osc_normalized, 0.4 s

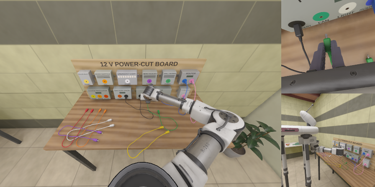R 819 -22 881, 54 1 -84, 1 -100 -1, 13. Base. Camera 255 5 1435, 76 4 -65, 6 -100 0

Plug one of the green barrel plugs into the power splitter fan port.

[0.118, 0.016, -0.021, 0.000, -0.011, 0.071, 0.99, 0.000, 0.000, 0.000]
